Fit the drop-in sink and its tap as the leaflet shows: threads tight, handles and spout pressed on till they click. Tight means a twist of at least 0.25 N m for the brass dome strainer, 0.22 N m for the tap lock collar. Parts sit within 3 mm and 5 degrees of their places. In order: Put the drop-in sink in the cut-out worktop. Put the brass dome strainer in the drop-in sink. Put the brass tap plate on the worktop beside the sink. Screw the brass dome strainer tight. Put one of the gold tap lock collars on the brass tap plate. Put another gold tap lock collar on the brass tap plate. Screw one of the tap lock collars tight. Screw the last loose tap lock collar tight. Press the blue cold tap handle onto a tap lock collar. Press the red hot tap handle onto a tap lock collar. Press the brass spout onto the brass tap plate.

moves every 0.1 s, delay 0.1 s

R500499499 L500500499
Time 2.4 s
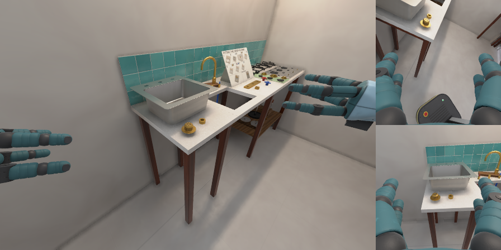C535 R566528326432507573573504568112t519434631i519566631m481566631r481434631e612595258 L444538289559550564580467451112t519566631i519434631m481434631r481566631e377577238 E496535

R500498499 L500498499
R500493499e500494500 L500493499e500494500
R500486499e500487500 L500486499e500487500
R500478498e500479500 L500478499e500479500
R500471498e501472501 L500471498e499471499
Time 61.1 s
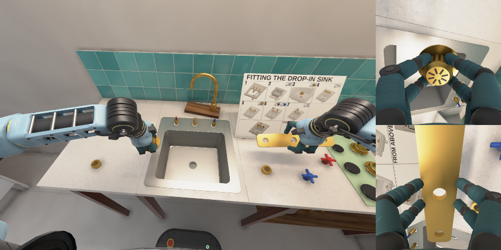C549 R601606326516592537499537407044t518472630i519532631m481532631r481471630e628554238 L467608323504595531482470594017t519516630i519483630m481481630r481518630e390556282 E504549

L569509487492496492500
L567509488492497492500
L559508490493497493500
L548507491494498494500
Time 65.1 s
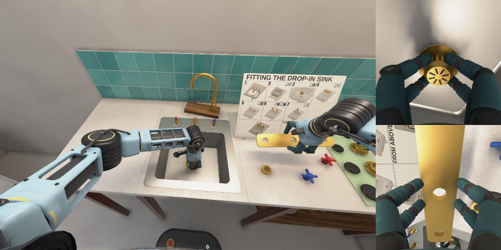C549 R600606326516592537499538407044t518472630i519532631m481532631r481471630e627554238 L506664330500600500474500597017t519517630i519483630m481481630r481519631e441583298 E504549

Li502523489m502524489r502475488
L499502500i502523489m502524489r502475489
Li502523489m502524489r502476489
Li502523489m502524489r502476489
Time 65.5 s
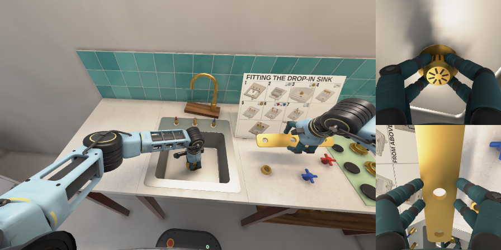C549 R600606326516592537499538407044t518472630i519532631m481532631r481471630e628554238 L507665330500600500474500597017t519516630i519483630m481482630r481518630e442583299 E504549

Li502523489m502524489r502476489
L499501500500501500500i502523489m502524489r502476489
L499501500500516500500i502523489m502524489r502476489
L499501500500538500500i502523489m502524489r502476489
L499501500501557500500i502523489m502524489r502476489
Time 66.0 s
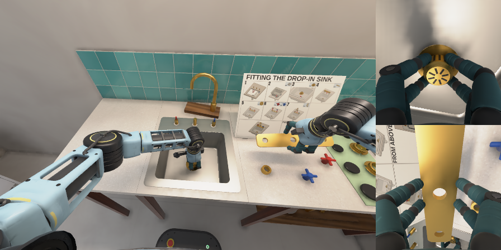C549 R600606326516592537499538407044t518472630i519532631m481532631r481471630e627554238 L506665330500600500488500599017t519516630i519483630m481482630r481518630e442583299 E504549

L499501500501568500500i502523489m502524489r502476489
L499501500500572500500i502524489m502524489r502476489
L499501500500573500500i502523489m502524489r502476489
L499501500500573500500i502523489m502524489r502476489
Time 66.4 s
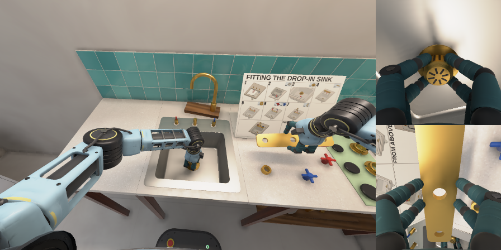C549 R600606326516592537499538407044t518472630i519532631m481532631r481471630e627554238 L506665330500600500559500581017t519516630i519483630m481482630r481518630e442580300 E504549

L499501500501573500500i502524489m502524489r502476489
L499501499501573500500i502523489m502524489r502476489
L499501499501573500500i502523489m502524489r502475489
L499501499500574500500i502523489m502524489r502475489
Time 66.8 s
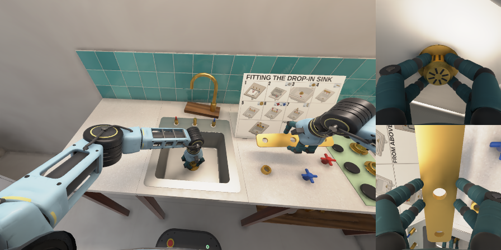C549 R600606326516592537499538407044t518472630i519532631m481532631r481471630e627554238 L507665330501600500599499515017t519516630i519483630m481482630r481518630e442578301 E504549

Rt500516496r500520495 L499501499500574501500i502523489m502524489r503475489
L499501499500574501500i503524489m503524489r503475489
L499501499501573500500i503523489m503524489r503475489
L499501500500573500500i503524489m503524489r503475489
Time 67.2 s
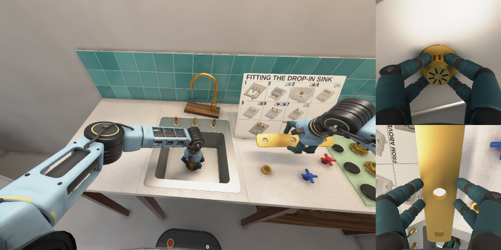C549 R600606326516592537499538407044t518472630i519532631m481532631r481471630e627554238 L507665330500600500579500439017t519516630i519483630m481482630r481518630e443576302 E504549

L498501500500573500500i503524489m503524489r503475489
L498501500500574500500i503524489m503524489r503475489
L498501500500574500500i503523489m503524489r503475489
L498501500501574500500t498487496i503523489m503524489r503475489
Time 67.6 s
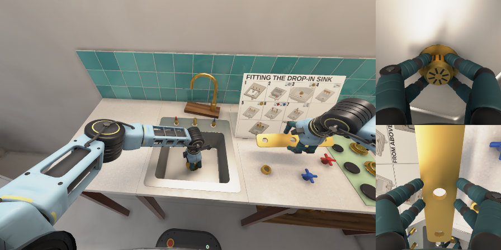C549 R600606326516592537499538407044t518472630i519532631m481532631r481471631e627554238 L507665330500600500522500402017t519516630i519483630m481482630r481518631e444575302 E504549

L498501500501573500500i503523489m503524489r503475489
L498501500501573500500i503523489m503524489r503475489
L498501500500573501500i503523489m503524489r503475489
L498501500500558500500i503523489m503524489r503475489
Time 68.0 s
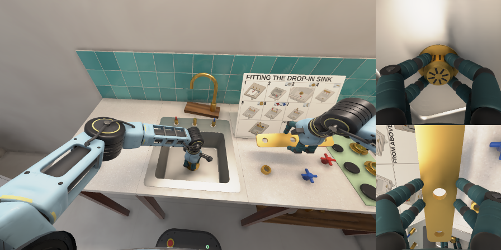C549 R600606326516592537499538407044t518472630i519532631m481532631r481471631e627554238 L507665330501600500445501416017t519517630i519483630m481482630r481518631e444574303 E504549

L498501500500536500500i503523489m503524489r503475489
Li503523489m503524489r503475489
Li503523489m503524489r503475489
Li503523489m503524489r503475489
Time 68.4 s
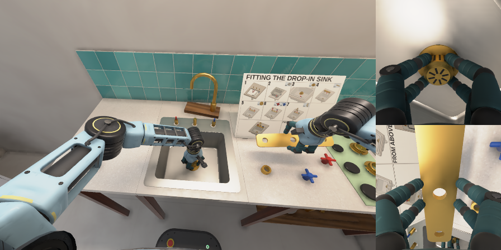C549 R600606326516592537499538407044t518472630i519532631m481532631r481471631e627554238 L507665330500600500416500445017t519517630i519483630m481482630r481518631e444573303 E504549

Li503523489m503524489r503475489
Lt499491497i502516494m502516494r502483494
Lt500498500i500504499m500504499r501496499
Lt500502500i500498500m500498500r500502500
L499502500t500504500i500496500m500496500r500503500
Lt499508500i500493500m500493500r500506500
L499501500t499510500i500491500m500490500r500509500
